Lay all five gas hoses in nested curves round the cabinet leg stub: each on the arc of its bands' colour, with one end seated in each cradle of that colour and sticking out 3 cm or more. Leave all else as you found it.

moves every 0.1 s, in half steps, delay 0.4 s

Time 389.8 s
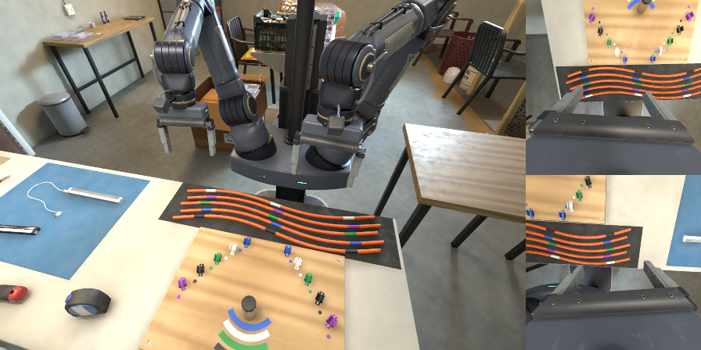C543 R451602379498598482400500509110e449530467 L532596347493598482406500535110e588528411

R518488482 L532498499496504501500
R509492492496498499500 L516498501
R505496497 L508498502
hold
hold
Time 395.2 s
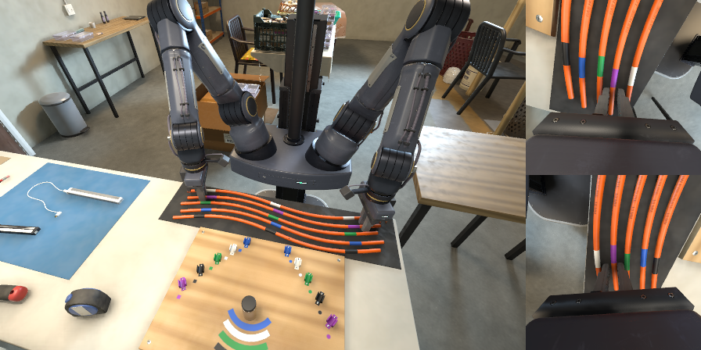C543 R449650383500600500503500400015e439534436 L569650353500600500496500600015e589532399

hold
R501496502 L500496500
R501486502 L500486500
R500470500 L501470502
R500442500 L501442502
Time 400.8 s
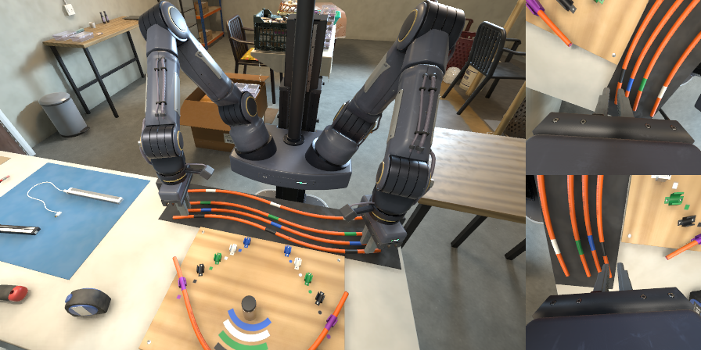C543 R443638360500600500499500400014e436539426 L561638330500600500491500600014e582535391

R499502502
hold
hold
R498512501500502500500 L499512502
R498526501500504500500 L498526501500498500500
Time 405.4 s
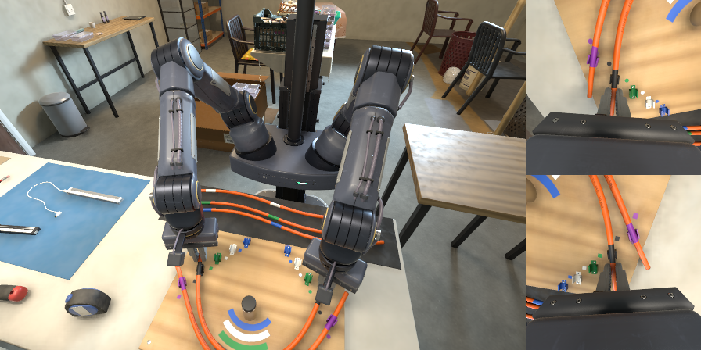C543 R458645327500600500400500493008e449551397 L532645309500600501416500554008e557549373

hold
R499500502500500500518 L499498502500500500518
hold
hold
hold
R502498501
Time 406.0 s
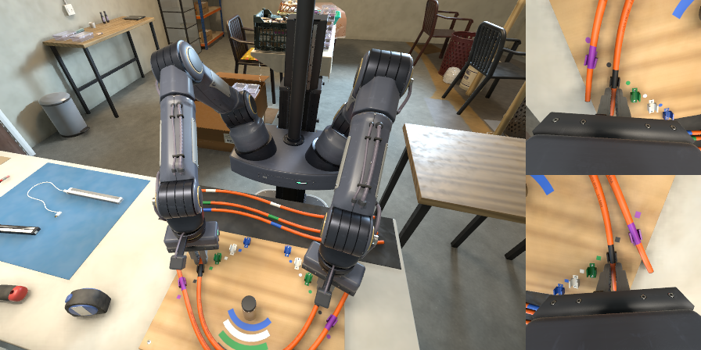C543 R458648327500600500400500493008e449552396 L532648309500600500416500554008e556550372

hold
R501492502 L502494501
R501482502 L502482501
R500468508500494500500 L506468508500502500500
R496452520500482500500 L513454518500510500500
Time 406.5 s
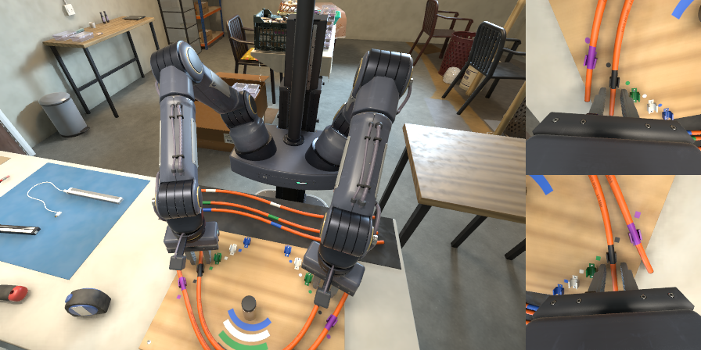C543 R458648327500600500400500493026e449552396 L532648309500600501416500554026e556550372

R491452539500468500500 L525454530498520499500
R486464556500452500500 L537464544498530499500
R482482568500442500490 L545480553500534500490
R481492572500438500500 L547492553502538501500
R481496572502436501500 L548498556502540501500
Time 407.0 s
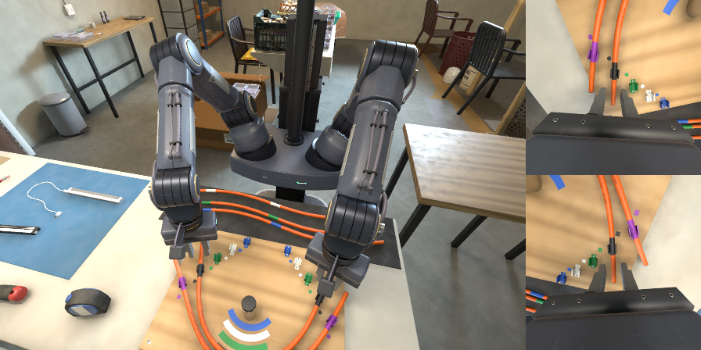C543 R457640330500600500401500483026e449549400 L534640311500600500419500559026e559547375

R483498574502436501500 L548498556500538500500
R483498574500436500500 L548498558500538500500
R481500574500436500500 L550498558500540500500
R481500572502438501500 L548500556500538500500
R482498568502440501500 L545500553500536500500
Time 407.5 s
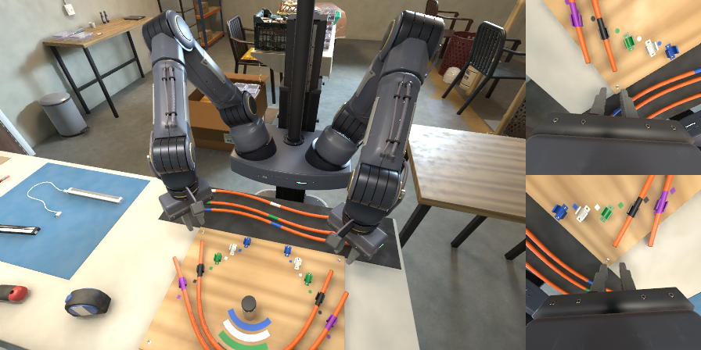C543 R451636350500600500430500429016e440540419 L547637326500600500447500585016e574536387

R485500560500446500500 L540502547500532500500
R487506552500454500500 L536504542500528500500
R489510545500462500500 L530508534500522500500
R492512535500470500500 L523512528501518498500
R495514526500480500500 L515516519501512498500
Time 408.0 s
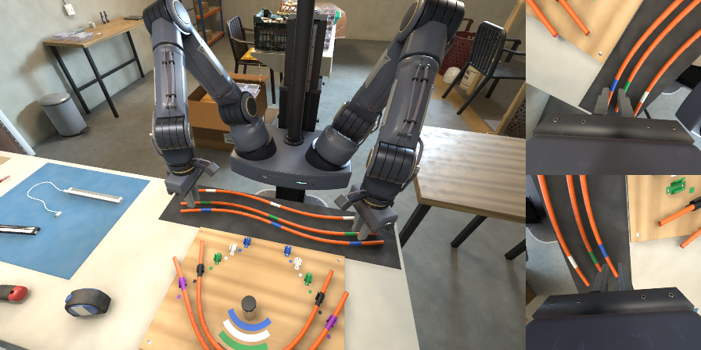C543 R447636368500600500476500403016e438536432 L559637340500600499477500597016e585532397

R497514512500492500500 L506514508
R499510504 L503510503
L501504502500500500500
hold
hold
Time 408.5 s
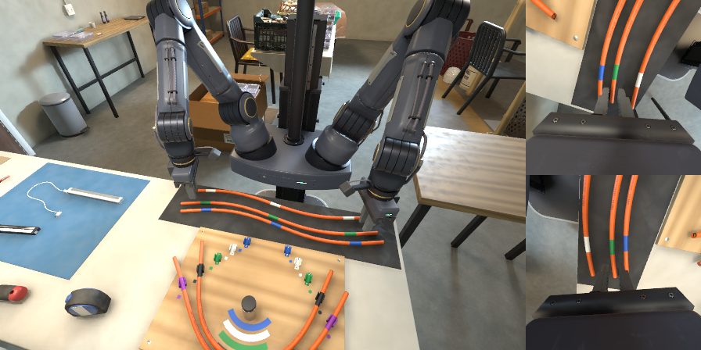C543 R444640377500600500504500400016e438535440 L565640347500600500494500600016e590531402

R502512501 L502512501
R502526501500498500500 L502526501500502500500
R500532500 L502532501
R499532502 L499530502e483506478
R501524502 L499524502e485504481
R501518502 L499518502e490504485
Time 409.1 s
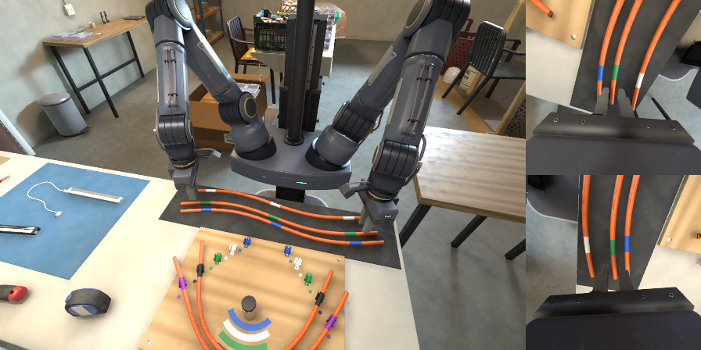C543 R444643377500600500504500400016e437536437 L565643347500600500494500600016e589532399

R500510500 L502512501
R499506502500500500484 L502504501500500500484
L499500502
hold
R502498501
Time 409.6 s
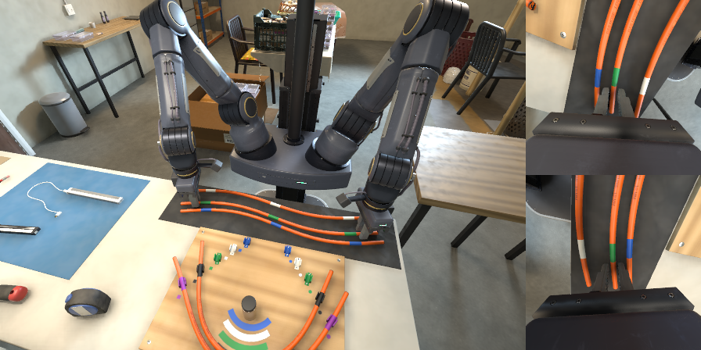C543 R444650377500600500505500400016e435537433 L565650347500600500495500600016e586533395

hold
hold
R501496502 L501498502
R501486502 L501486502
R499472502 L502470501
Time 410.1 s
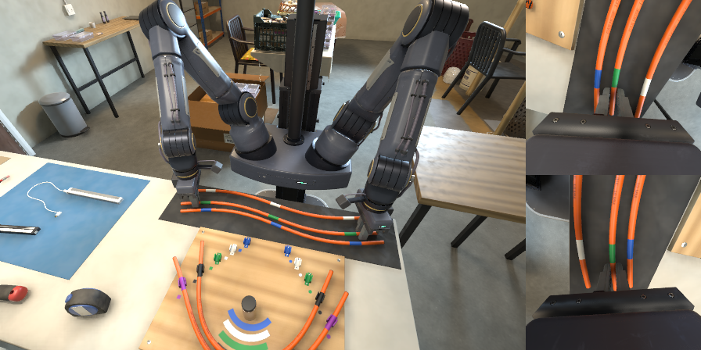C543 R444651377500600500505500400008e435538432 L565651347500600500495500600009e586533395

R500446500 L500446500
R500420500500502500500 L500422500500498500500
R501398498500510500500 L501398496500494500500
R498386491500522500500 L498386491500486500500
R499396475502540501500 L490396478502474501500
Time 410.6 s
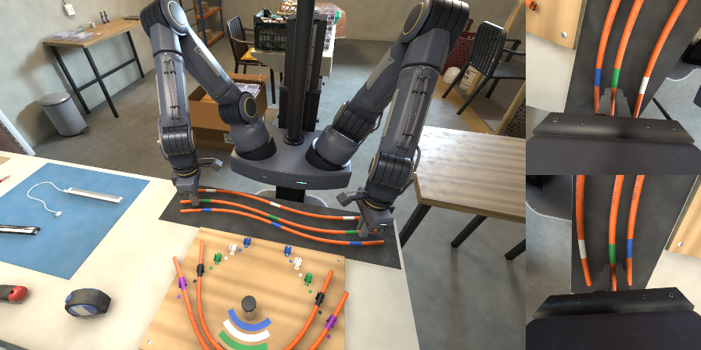C543 R444648377500600500505500400008e435536435 L565648347500600500495500600009e587532397

R500414458502556501500 L482414463502464501500
R503442449500564500500 L476440455500458500500
R509462446500566500500 L469460456500456500500
R516480444500566500500 L460480459500456500500
R523490442498568499500 L454492459500456500500
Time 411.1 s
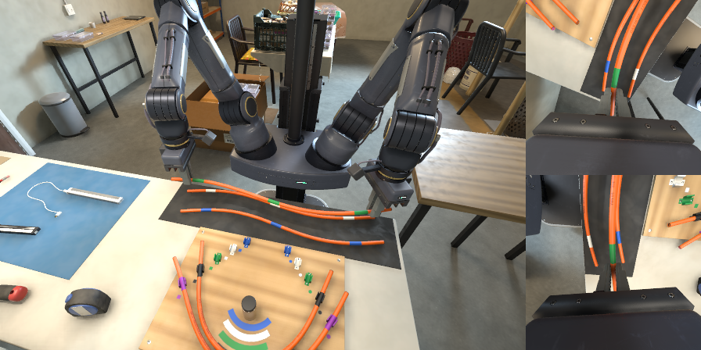C543 R444621374500600500487500401008e441532446 L564621344500600500484500599009e593529409

R530498440498568499500 L445498459499456502500
R536500440500564500500 L442500462499458502500
R546500436500566500500 L433498464498458499500
R548502435498566499500e518522432 L431502465498458499500
R555514433498566499500 L423514465499458502500
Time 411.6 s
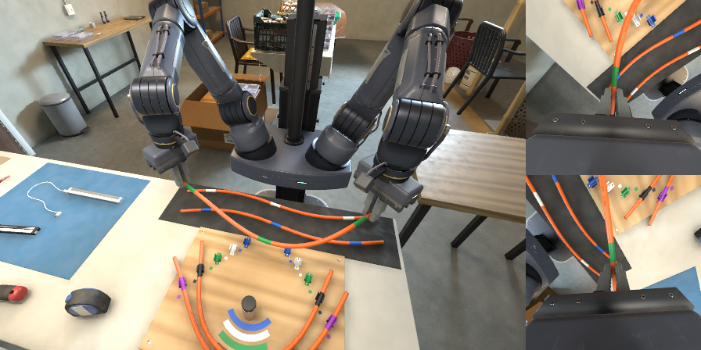C543 R448612357500600500427500431008e441535431 L553612331500600501442500582009e582531399

R557534433498562499500 L422534467499460502500
R549560448498550501500 L434560477500468500500
R535576466498534501500 L454578487500478500500e447528468
R520578487500518500500 L476578497498488501500
R508570502 L494568507
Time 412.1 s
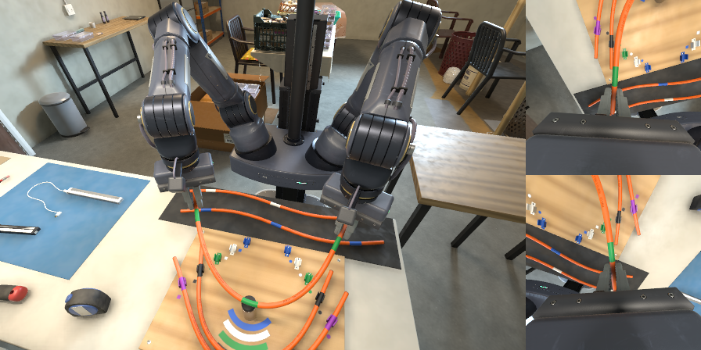C543 R459613341500600501402500480008e445539416 L536613322500600500417500556009e570535390

R505568512498502499500 L503568511
R504568514 L504568514
R503558511 L503558511
R500540506 L502540507
R501526504 L501528504
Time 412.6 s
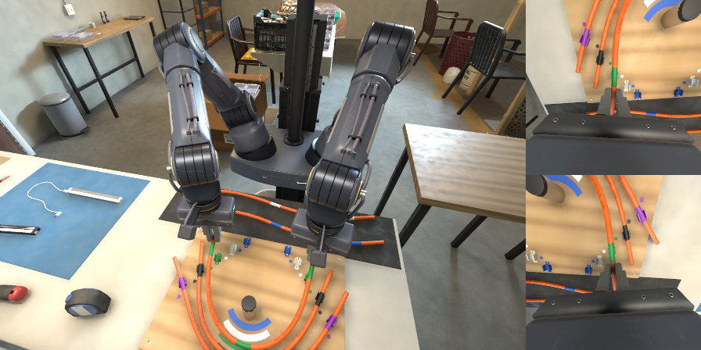C543 R468632332500600501400499508008e450545403 L525632318500600500408500539009e558541382

R501518502 L501518502
hold
L499502502
hold
hold
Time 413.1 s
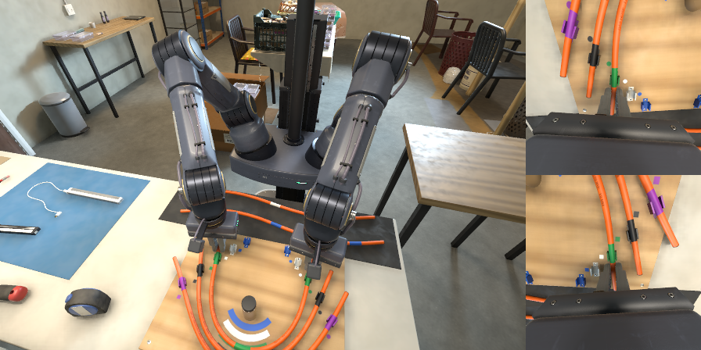C543 R468647335500600500400500509008e450548400 L526647320500600500408500540009e556544378

R499500502500500500518 L502498501500500500518
hold
hold
hold
hold
hold
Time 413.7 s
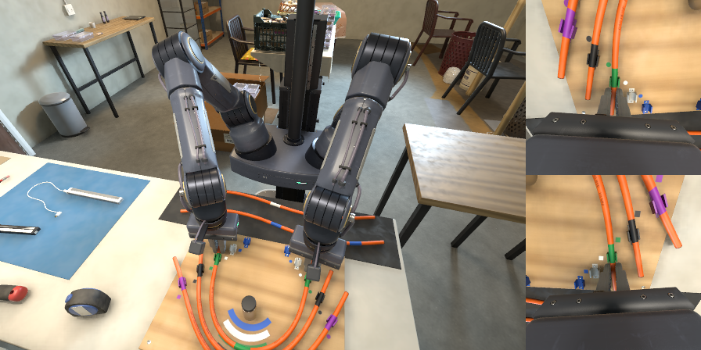C543 R468648335500600500400500509008e450549399 L526648320500600500408500540009e556545378

R502496501 L499496502
R502486501 L499486502
R501472504500496500500 L503474505500502500500
R495458517500486500500 L513458514500510500500
R488450534500472500500 L524450524500518500500
R477458556500454500500 L540458541500530500500
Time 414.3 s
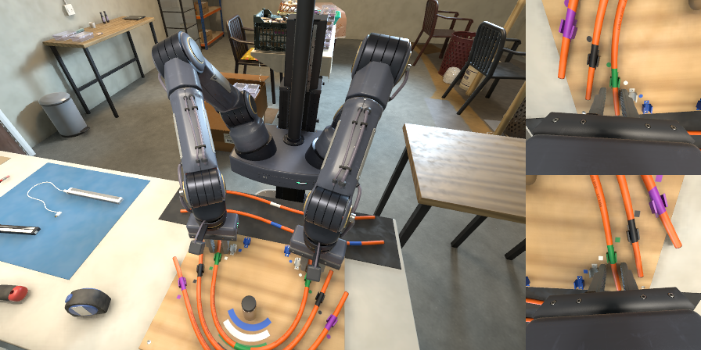C543 R468648335500600500400500509026e450549399 L526648320500600500408500540027e556545378

R471474571500440500490 L554474551500540500490
R469488576500436500500 L558488557500542500500
R471496577500434500500 L558496557500544500500
R471498579502432501500 L560500557501546498500
R469498578502434501500 L558500557501544498500
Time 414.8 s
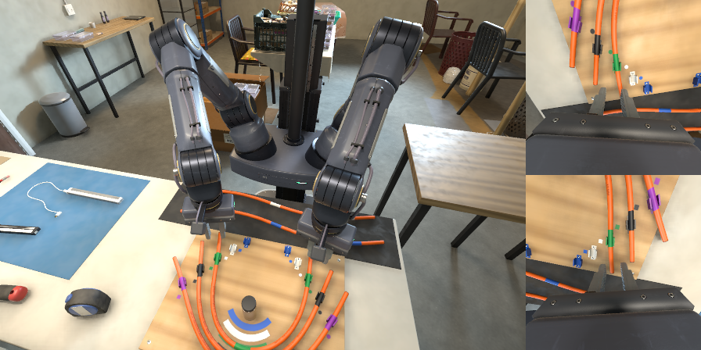C543 R464637344500600500402500481026e445541412 L533637327500600500417500556027e567537387

R468500580500432500500 L560500559500544500500
R469500578500432500500 L560498559502544501500
R471498577502434501500 L558498557502542501500
R472500575502436501500 L555500554501542498500
R475502566500444500500 L549504548501538498500
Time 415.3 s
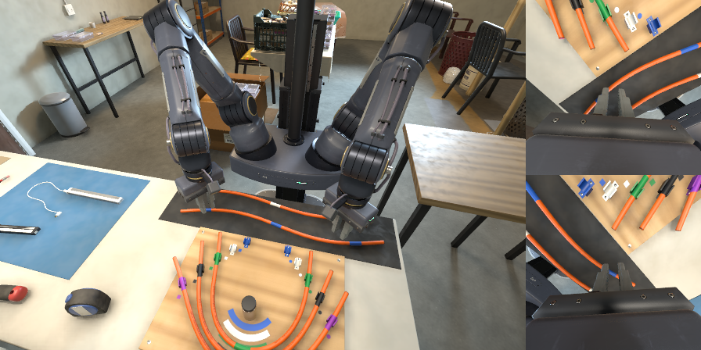C543 R456637365500600500432500427016e439536431 L549637342500600500447500585017e583531398

R477506558500452500500 L542506541500532500500
R483510545502460501500 L534510533500526500500
R488514534502470501500 L526514524500518500500
R492516521500482500500 L516516515500510500500
R497514510 L506514508500504500500
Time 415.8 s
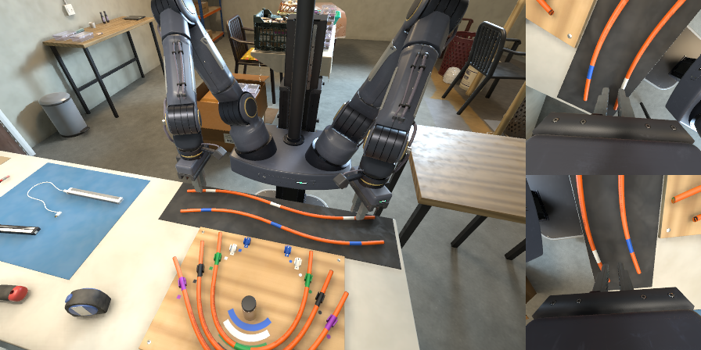C543 R449637382500600500479500402016e440532446 L562637355500600500480500598017e592530408

R499508504
hold
hold
R499512502 L499512502
R499524502 L501526502500502500500
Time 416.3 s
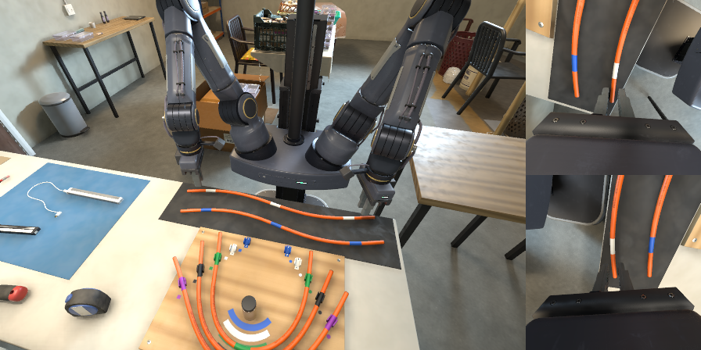C543 R446641390500600500502500400016e441532450 L568641361500600500495500600017e595529412

R499532502 L501532502
R499530502 L501530502
R501524502 L501526502
R501518502 L501520502
R502510501 L499510502
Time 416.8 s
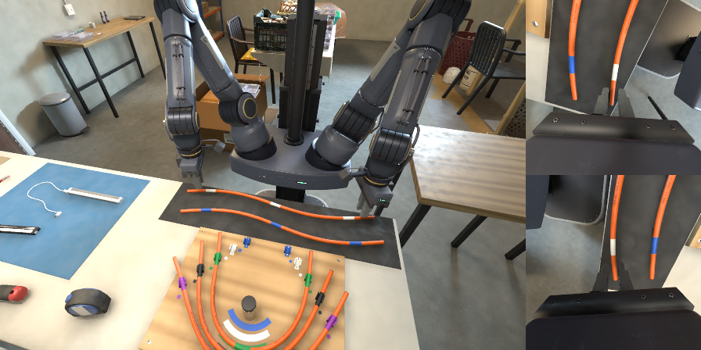C543 R446644390500600500502500400016e440532448 L568644361500600500496500600017e594530409

R500506500500500500484 L500504500498500499484
R499502502
L501500502500500500500
hold
hold
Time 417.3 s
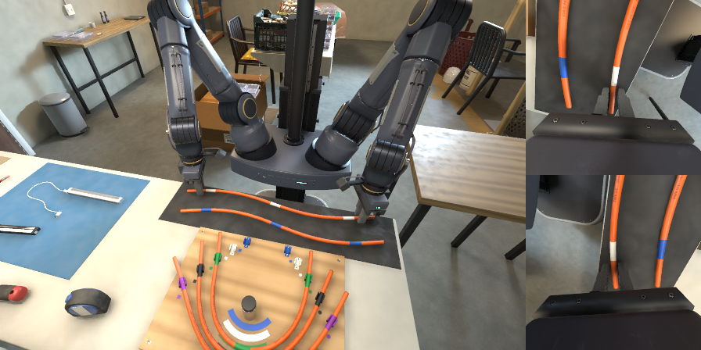C543 R446650390500600500502500400016e437534443 L568650361500600500496500600017e592531404

hold
R501496502 L499496502
R501486502 L499486502
R502472501 L500470500
R500446500 L502446501
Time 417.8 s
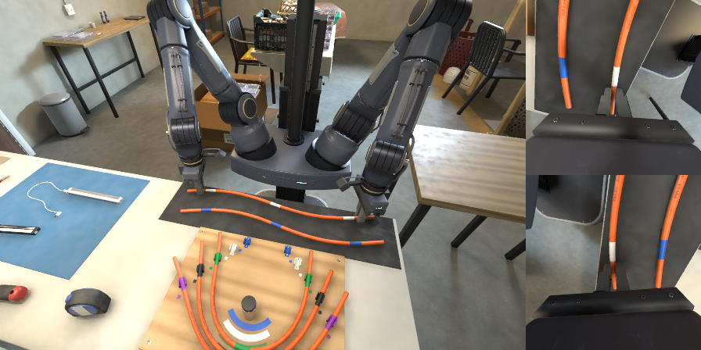C543 R446651390500600500502500400008e437534443 L568651361500600500496500600009e592531404

R500418500 L500420500
R499396498500508500500 L499398498500494500500
R498388491500520500500 L498388491500486500500
R499396475500540500500 L492394477502472501500
R500410456500556500500 L482408461502460501500
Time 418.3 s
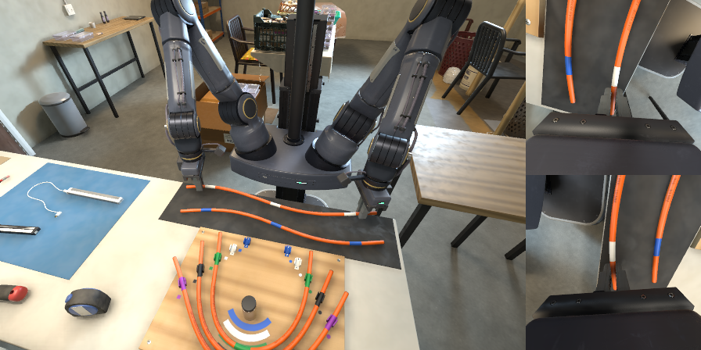C543 R446644390500600500502500400008e440532448 L568644361500600500496500600009e594530409

R506432443502566501500 L473432450501454498500
R512454439502568501500 L465454450501454498500
R520474437500568500500 L458476450500452500500
R527488435498568499500 L449488452499452502500
R536496433498566499500 L442496456500454500500
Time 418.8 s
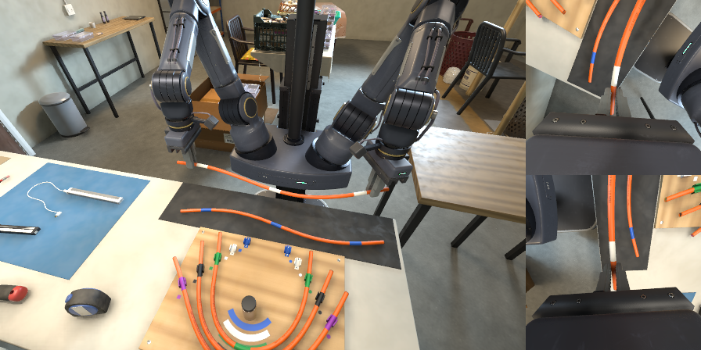C543 R446615383500600499469499405008e445530456 L565614354500600500473500596009e599529419

R543498431498568499500e485518425 L435498458500454500500
R552500430498568499500 L428500460498454501500e441504453
R559500428498566499500 L421500462498454501500
R566500425498566499500 L413498462498454499500
R569502427500566500500 L409502463500454500500
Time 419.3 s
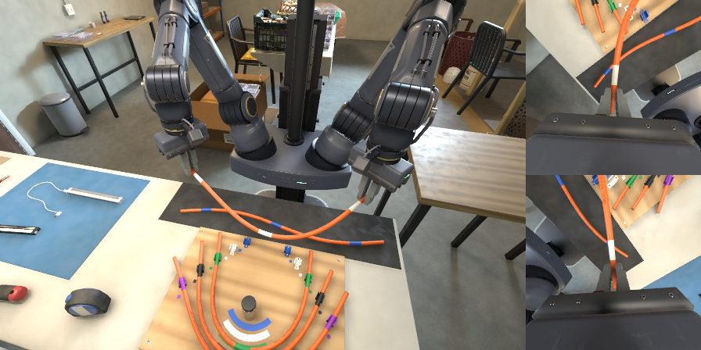C543 R452610367500600500422500437008e441532442 L554610342500600501437500578009e590529407

R568520432498560499500 L413522468499458502500
R561544443498550499500 L426544476499466502500
R540566462498534499500 L450566485499478502500
R522582481498518499500 L473582494498488501500
R510578501 L493578504
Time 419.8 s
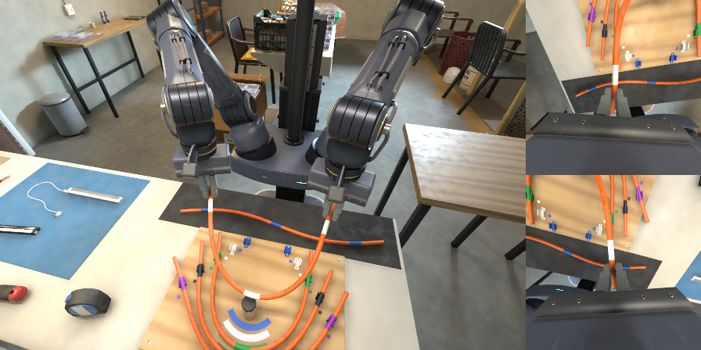C543 R468610347500600501400500495008e444538420 L531610331501600501410501543009e572532395

R505570512 L500570513
R504570516500500500500 L504570516500500500500
R504572516 L506572516
R502560513 L505560512
R502542509 L502542507
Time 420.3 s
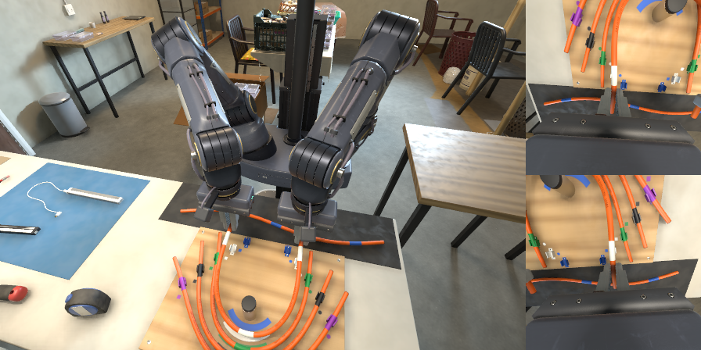C543 R478630338500600500403500523008e449544405 L519630328500600500403500525009e560538386

R501528504 L501528504
R499520502 L501518502
L501508502
hold
hold
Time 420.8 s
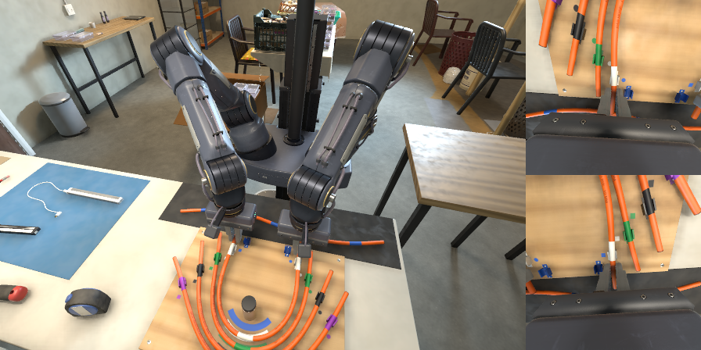C543 R478645341500600500403500523008e449547402 L520645330500600500403500525009e557541382

R502500501
R502500501500500500513 L499500502500500500513
hold
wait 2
L502498501
hold
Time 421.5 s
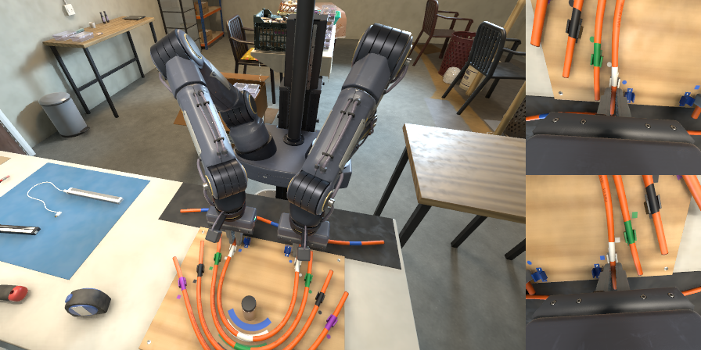C543 R478648341500600500403500523008e449548400 L520648330500600500403500525009e557542381

R499496502
R499486502 L499488502
R499474504500498500500e491496510 L501474502
R493460508500488500500 L512460503500508500500
R485454514500474500500 L526454505500518500500
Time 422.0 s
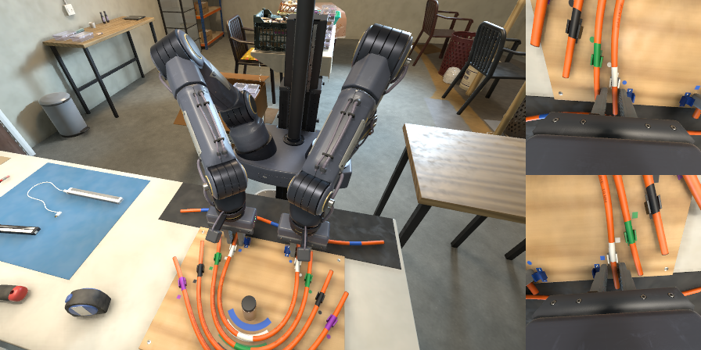C543 R478648340500600500403500523021e449548400 L520648330500600500403500525022e557542381

R476460524500458500500 L541458510500530500500
R465472534500444500495 L550472513500538500495
R463486535500438500500 L555486512500542500500
R460494536500436500500 L559494513500544500500
R460498536500434500500 L561498514500544500500
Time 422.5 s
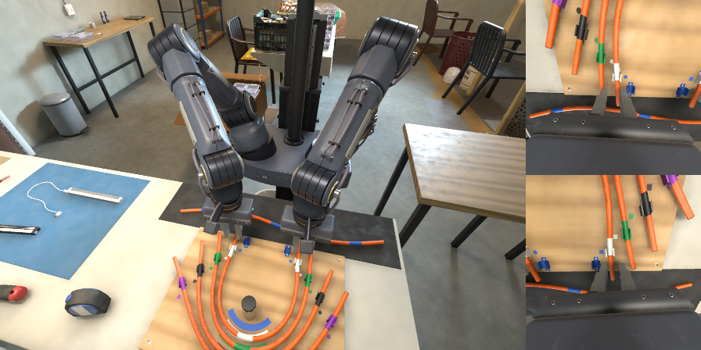C543 R476640342500600500401500513021e446546405 L522640331500600500405500531022e561539384

R460500536500434500500 L559500513500544500500
R460500536500434500500 L559500511500544500500
R458498538500434500500 L561498514500544500500
R460498538499434502500 L559498513500544500500
R460500538499434502500 L559500513501544498500
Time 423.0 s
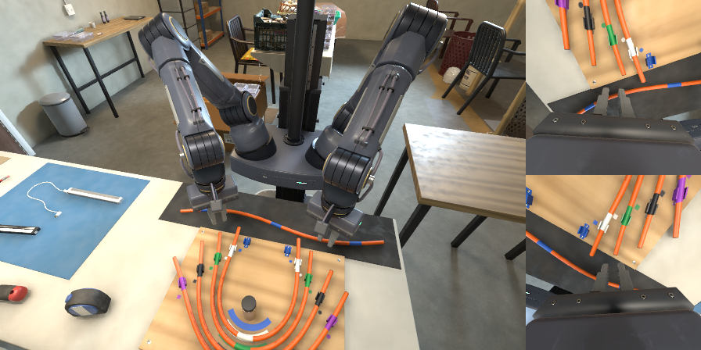C543 R466636351500600500410500457016e438543416 L537637334500600500425500566017e574535389

R461500534502438501500 L557500512501544498500
R461500532502438501500e480502534 L555500512500542500500
R468502530500444500500 L549504512500536500500
R473508528500454500500 L541506510500530500500
R477510520500464500500 L533510508500526500500
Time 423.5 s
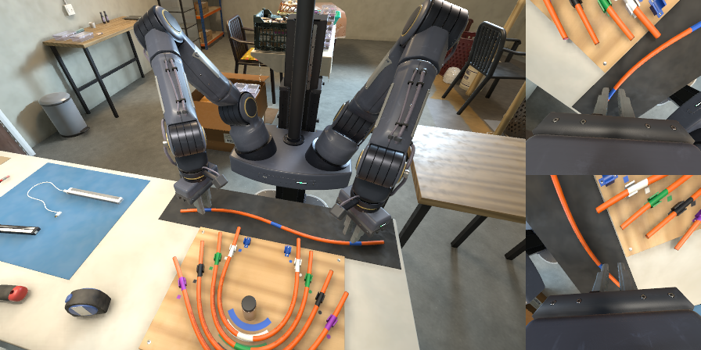C543 R455637361500600499452499412016e432541427 L553637337500600500458500591017e586534393

R483512516500472500500 L526512505500520500500
R491514510500484500500 L515514504500510500500
R496514505 L508514502
R499508502
hold
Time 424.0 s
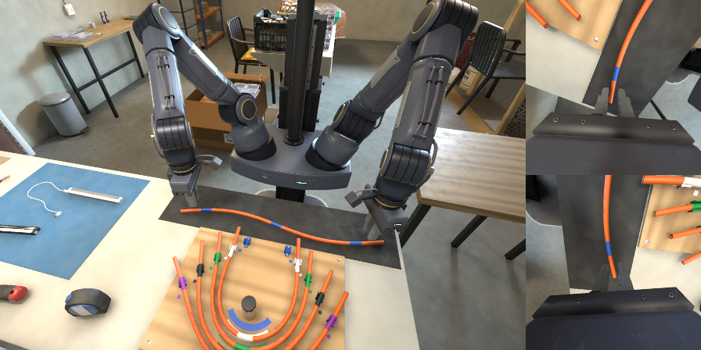C543 R446638368500600500498500400016e429541434 L566638339500600500490500599017e592533397

L499498502
hold
R501500502 L499502502
R501512502 L499512502
R499524502 L500524500
R500530500 L500530500
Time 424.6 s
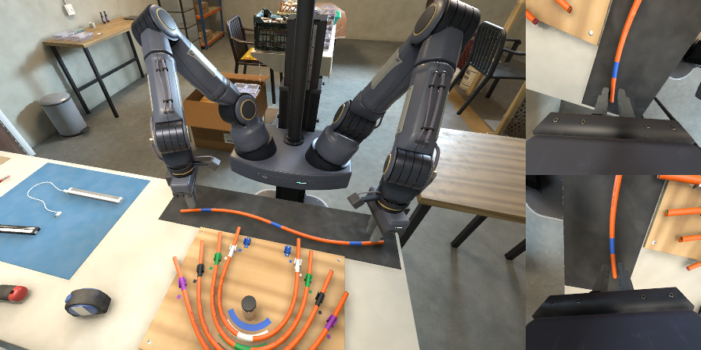C543 R445641369500600500505500400016e428542434 L568641340500600500494500600017e593534396

R501530502500498500500 L499530502
R501526502 L499526502
R501520502 L499520502
R500510500 L502510501
R500504500499500502483 L502504501498500499483
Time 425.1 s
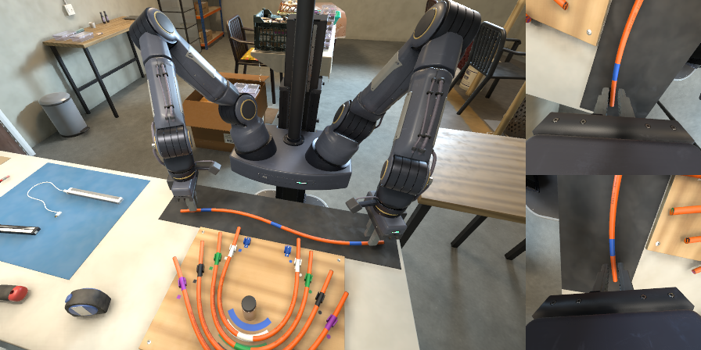C543 R445647369500600500505500400016e426544431 L567647339500600500494500600017e592536392

hold
R501498502
hold
hold
hold
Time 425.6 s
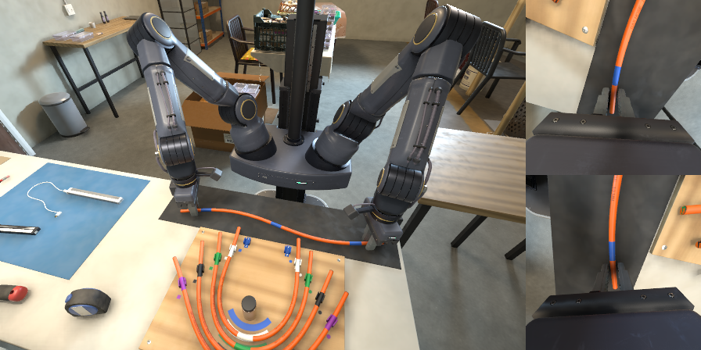C543 R445651369500600500506500400016e425545429 L567650339500600500494500600017e591537390

hold
R501486502 L499486502
R501470502 L499470502
R499442502 L501442502
R500418500500502500500 L502418501
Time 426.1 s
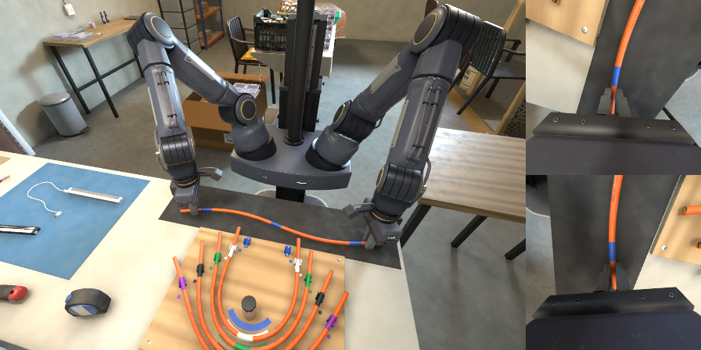C543 R445650369499600500506500400008e425545429 L567651339500600500494500600009e591537390

R500394500500508500500 L500396500500494500500
R499384498500518500500 L499384498502486501500
R500388492500538500500 L492388493502474501500
R503408484501556498500 L484408489500462500500
R509430478501566498500 L477430485500456500500
